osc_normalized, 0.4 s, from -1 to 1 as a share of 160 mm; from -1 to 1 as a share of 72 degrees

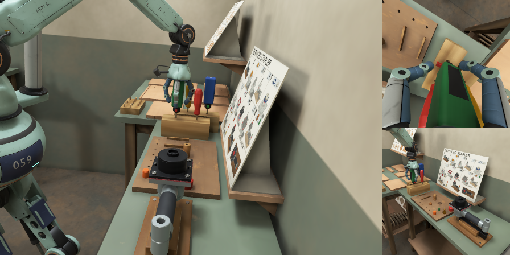R 361 450 139, 0 -1 -100, -26 97 -1, 58, tips 0 -36 146, 33 19 146, -33 19 146. Base. Camera 747 -571 466, -28 89 -37, 94 33 8

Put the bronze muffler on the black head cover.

[0.001, 0.001, 0.342, 0.000, 0.000, 0.000, 0.19, 0.000, 0.000, 0.000, 0.000, 0.000, 0.000, 0.000, 0.000, 0.000, 0.000, 0.000, 0.000]
